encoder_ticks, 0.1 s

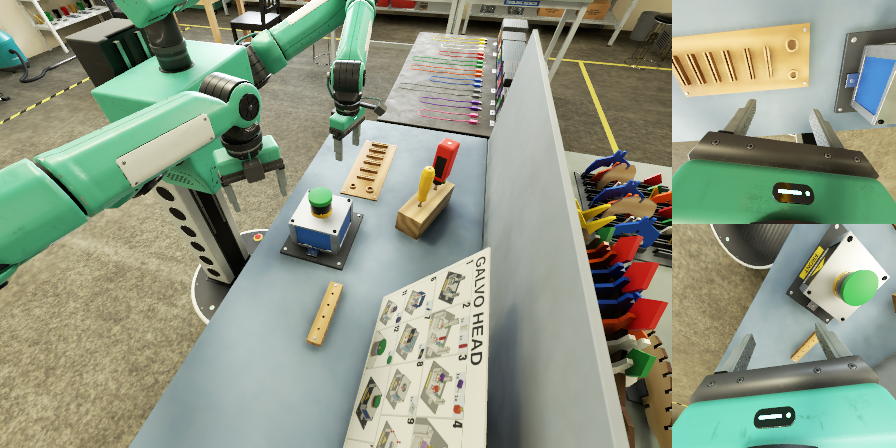R joints 134 55 -106 136 -58 88 122, 356 -212 231, 0 0 -100, 71 71 0, 90. L joints 120 39 -113 127 -73 74 65, 434 136 131, 0 0 -100, -26 -96 0, 80. Torso joints 569. Base. Camera 669 -586 666, -24 61 -75, 94 33 -3
3571,2677,846,3595,1384,3045,3432,90,3416,2492,764,3488,1222,2892,2790,80,569,0,0,2048

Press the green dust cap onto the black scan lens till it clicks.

done
